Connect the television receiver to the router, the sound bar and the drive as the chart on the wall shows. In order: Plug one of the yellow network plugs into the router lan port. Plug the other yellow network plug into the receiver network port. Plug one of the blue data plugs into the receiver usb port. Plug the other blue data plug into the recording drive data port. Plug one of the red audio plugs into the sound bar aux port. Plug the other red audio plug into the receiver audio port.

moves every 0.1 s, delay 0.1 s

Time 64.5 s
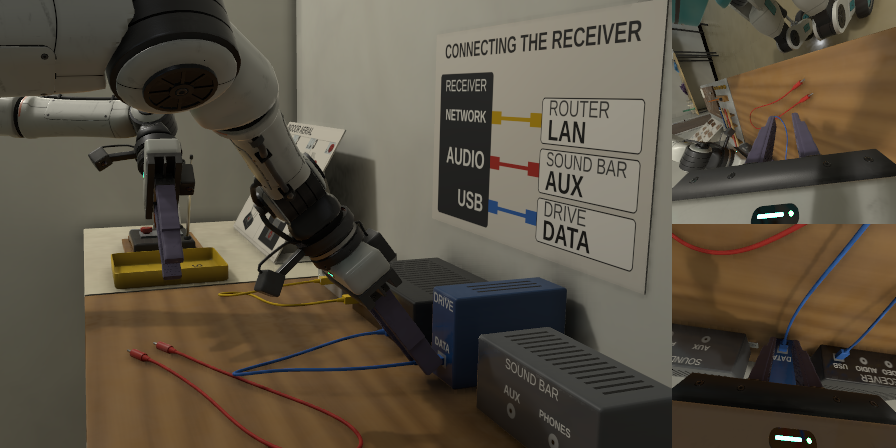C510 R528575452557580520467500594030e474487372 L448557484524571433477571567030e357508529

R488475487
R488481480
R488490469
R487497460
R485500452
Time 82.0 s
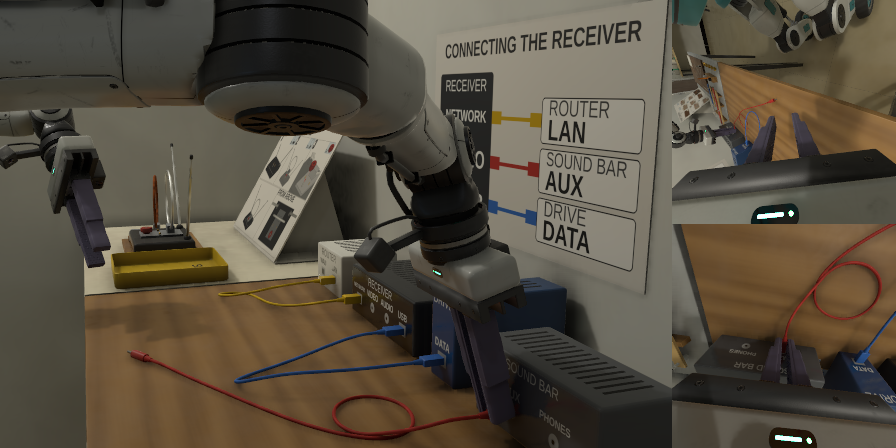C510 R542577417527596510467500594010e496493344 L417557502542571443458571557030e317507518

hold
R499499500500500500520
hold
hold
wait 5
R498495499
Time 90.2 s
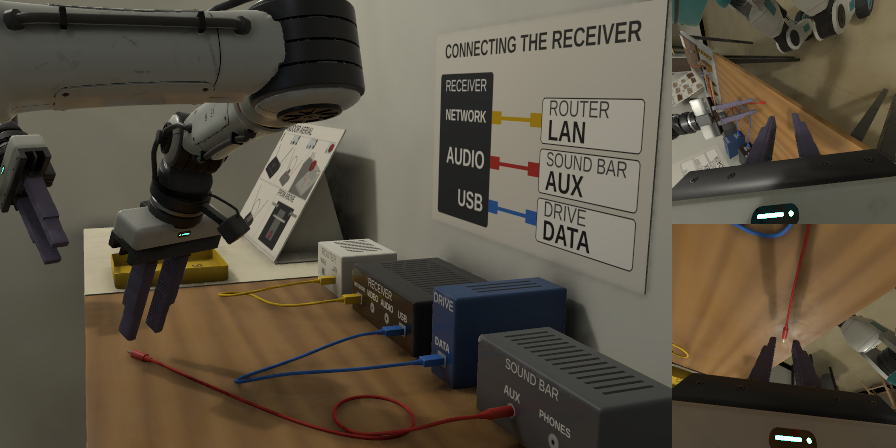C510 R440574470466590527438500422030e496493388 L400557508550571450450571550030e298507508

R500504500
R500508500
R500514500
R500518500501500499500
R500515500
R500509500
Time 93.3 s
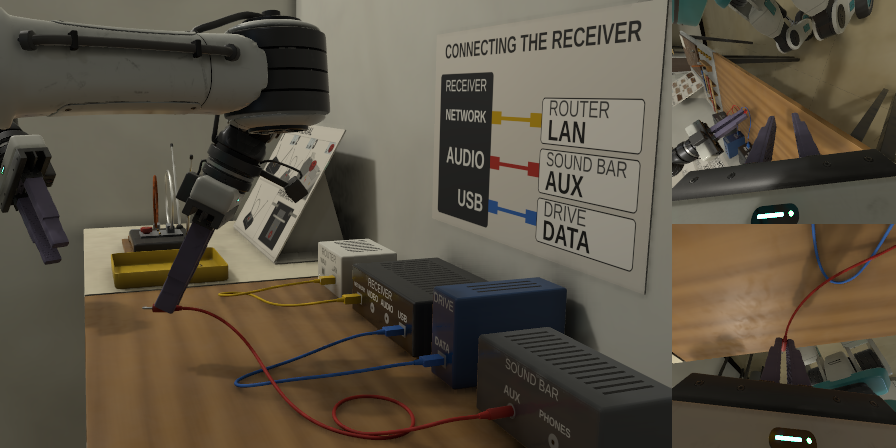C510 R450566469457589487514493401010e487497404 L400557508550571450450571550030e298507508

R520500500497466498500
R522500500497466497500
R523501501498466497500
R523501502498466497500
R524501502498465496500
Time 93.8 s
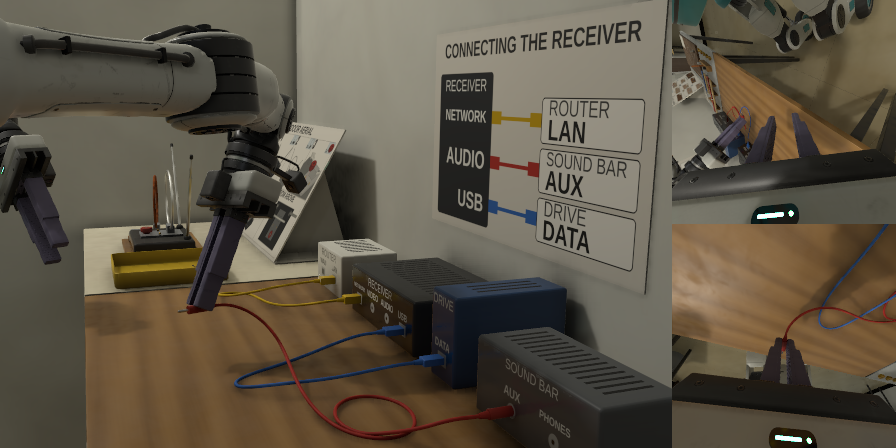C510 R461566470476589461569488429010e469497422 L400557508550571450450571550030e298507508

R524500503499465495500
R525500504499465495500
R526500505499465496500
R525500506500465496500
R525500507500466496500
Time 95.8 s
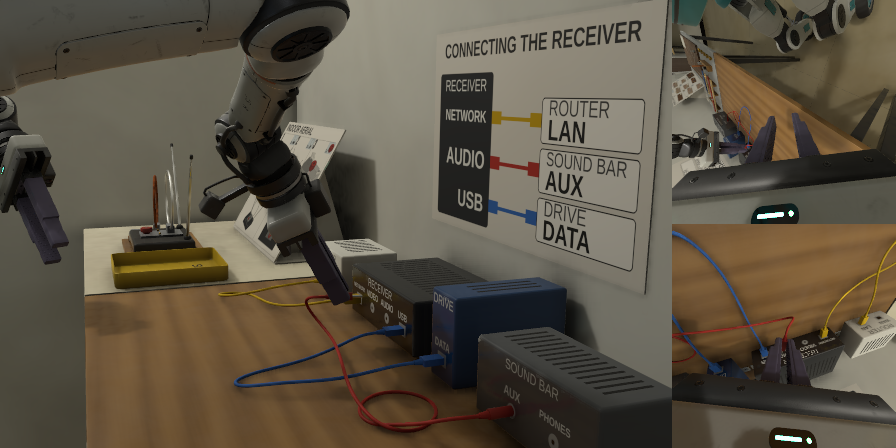C510 R505568486536584542482462591010e494482390 L400557508550571450450571550030e298507508

R514525507502486501500
R511521505501493500500
R507514503
hold
R500502500
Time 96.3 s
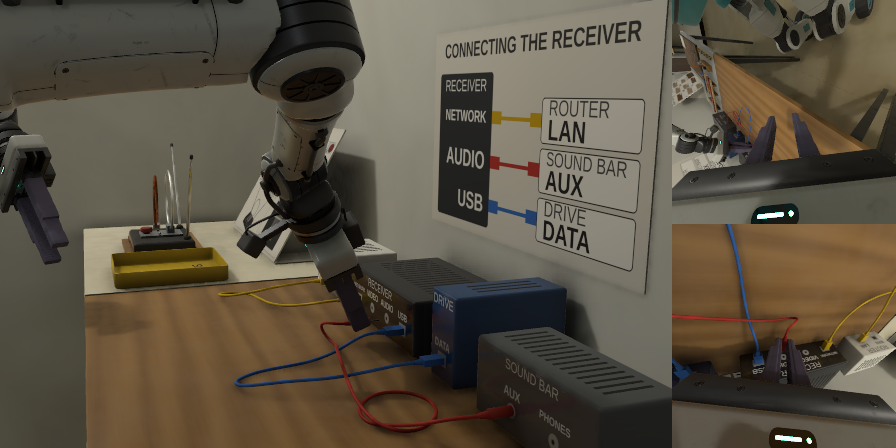C510 R510577489529583547470461587010e495489389 L400557508550571450450571550030e298507508

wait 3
R500500500
hold
hold
R501500501
R502499503
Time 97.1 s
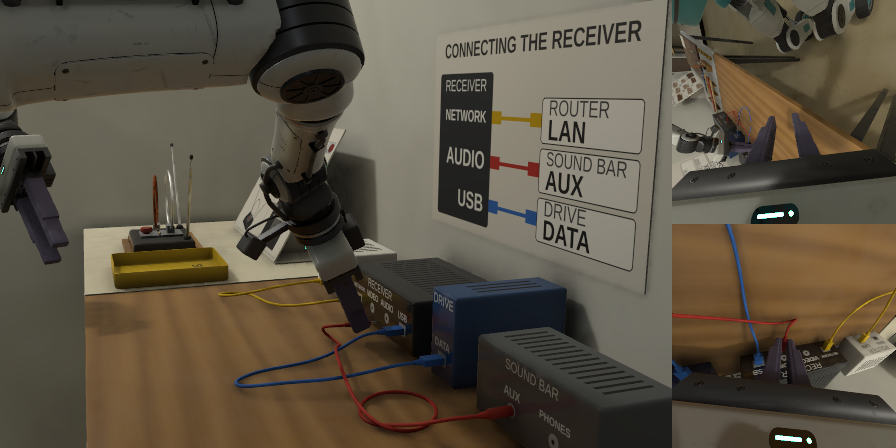C510 R510577489530583547470461587010e495489389 L400557508550571450450571550030e298507508

R502499505
R503499505
R504499503
R505499502
R505500502
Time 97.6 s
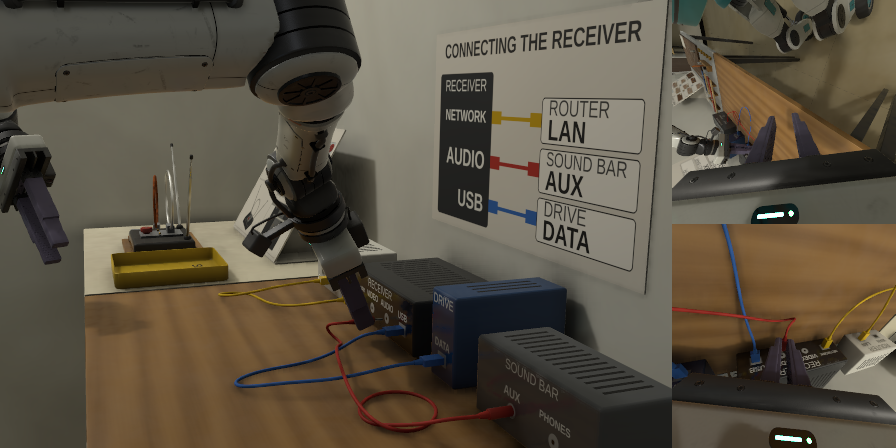C510 R512577491530583547470461587010e495489390 L400557508550571450450571550030e298507508

R504500502
R504500501
R505500501
R506500501
R506500502
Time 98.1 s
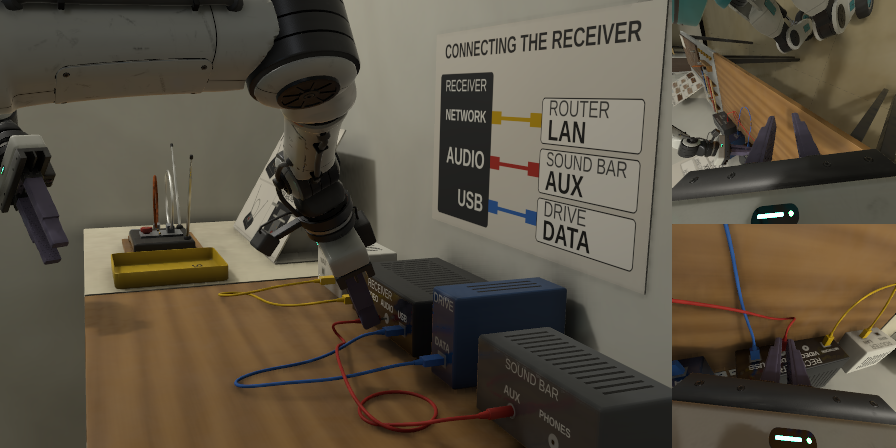C510 R514577491529583547470461587010e495490391 L400557508550571450450571550030e298507508

R507500502
R508500503
R508500502
R510500503
R511500503
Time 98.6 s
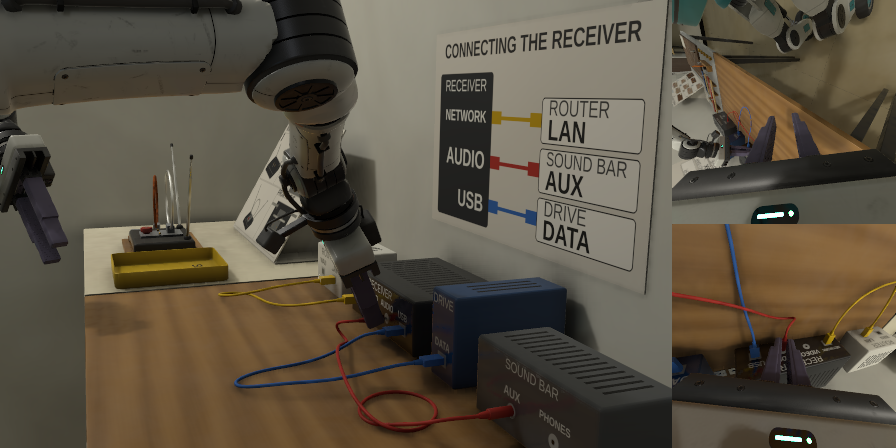C510 R515577492528584547470461587010e494491391 L400557508550571450450571550030e298507508

R512500504
R514500504
R512500504
R515500504
R516500505
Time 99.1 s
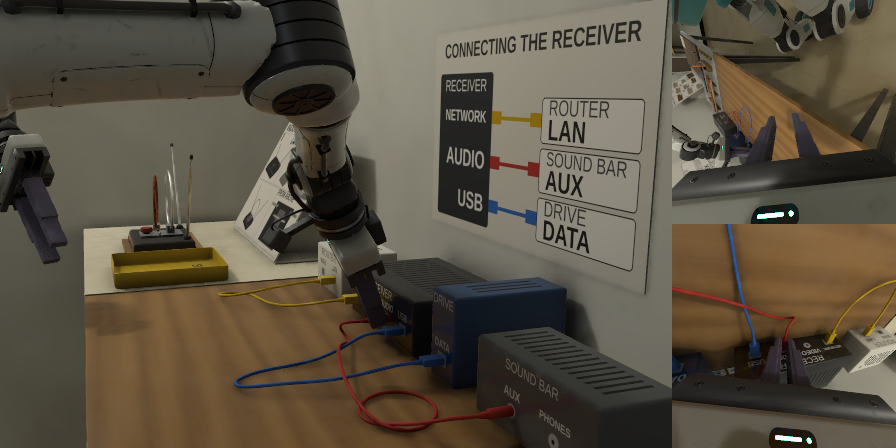C510 R516577492527584547470461587010e494492392 L400557507551571450450571550030e298507508

R501502501500500500500
hold
hold
hold
hold
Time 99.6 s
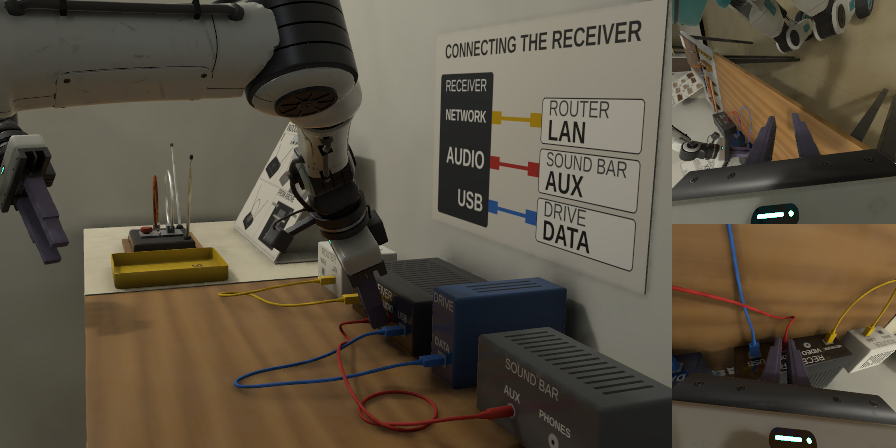C510 R516577492527584547470461587010e494492392 L400557508550571450450571550030e298507509

hold
R499501500
R498501500
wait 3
R498501499500500501520
hold
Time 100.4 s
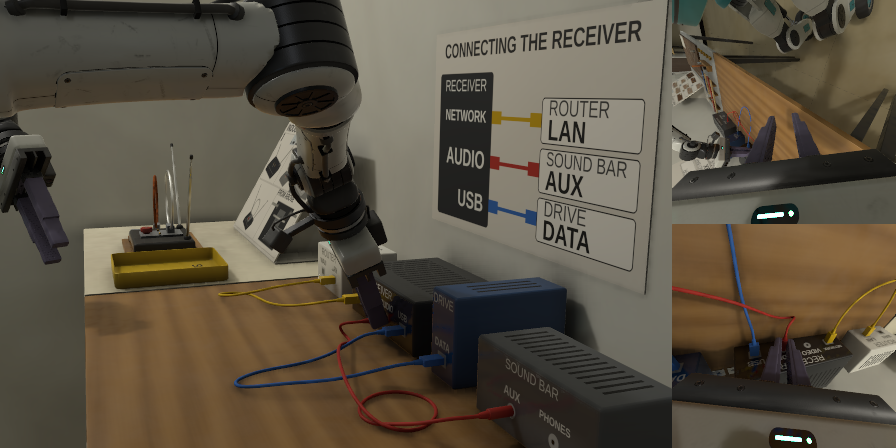C510 R516577492527584547470461587010e495491391 L400557508550571450450571550030e298507508

hold
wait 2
R500500500
hold
hold
R497494500
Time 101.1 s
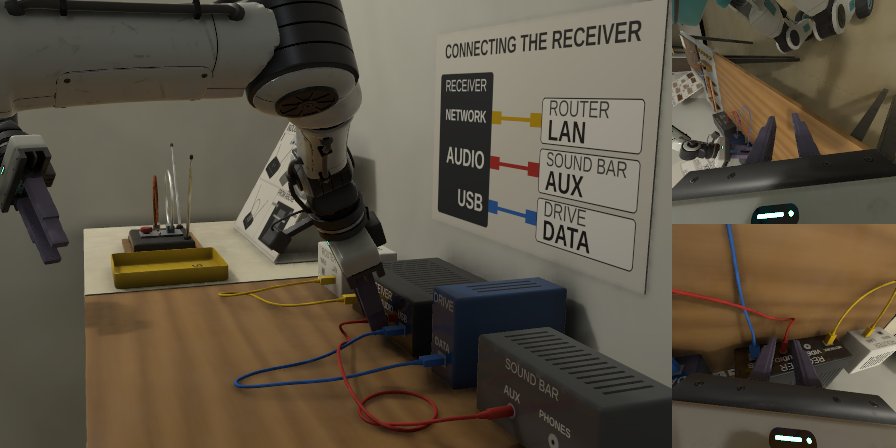C510 R516577492526584547470461587030e495491391 L400557508550571450450571550030e298507508

R494487498
R490477496
R485471494
R479469493
R473472491
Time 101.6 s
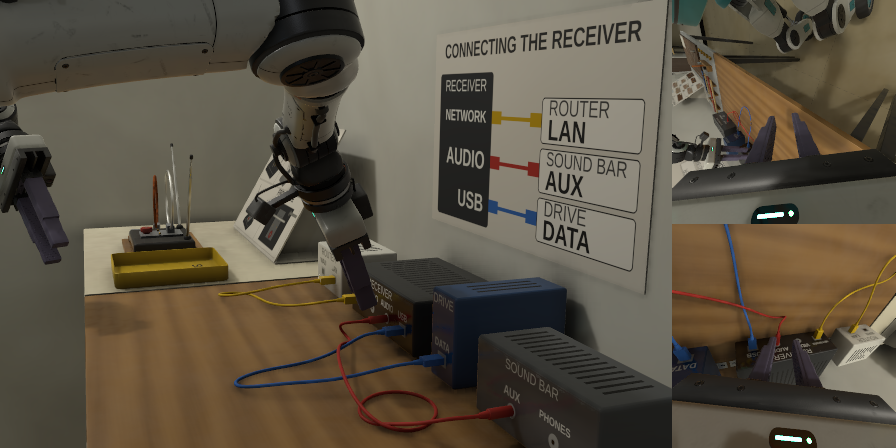C510 R509565490527584547470461587030e495483387 L400557508550571450450571550030e298507508

R469474489
R469476489e497478494
R475482492e497483497
R484489495499500500500
R493495497
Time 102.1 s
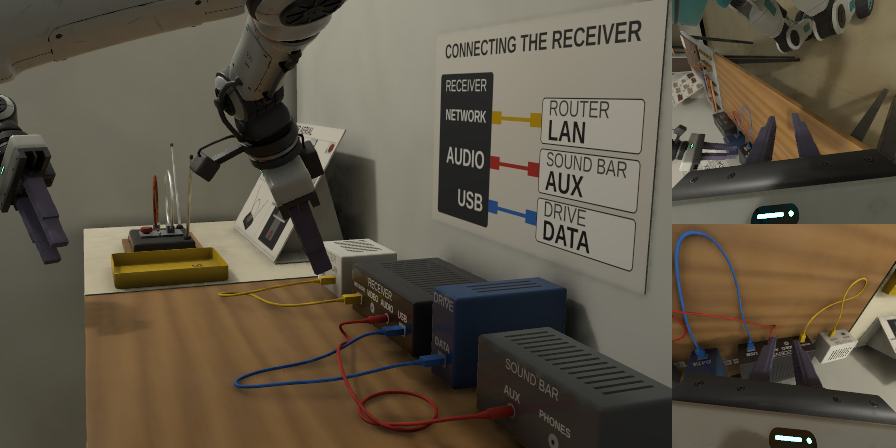C510 R495554485527584547470461587030e495474384 L400557508550571450450571550030e298507508

hold
hold
hold
hold
hold
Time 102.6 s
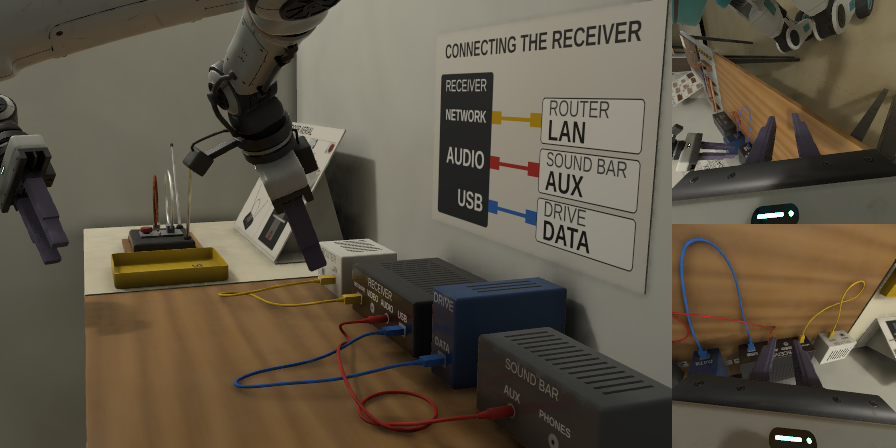C510 R494553485527584546470462587030e494474384 L400557508550571450450571550030e298507508

hold
hold
hold
hold
hold
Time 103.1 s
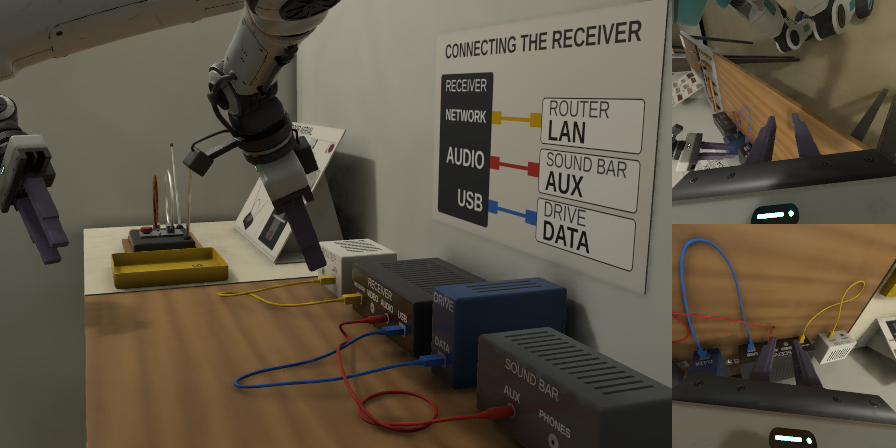C510 R494553485527585546470462587030e495474384 L400557508550571450450571550030e298507508

done
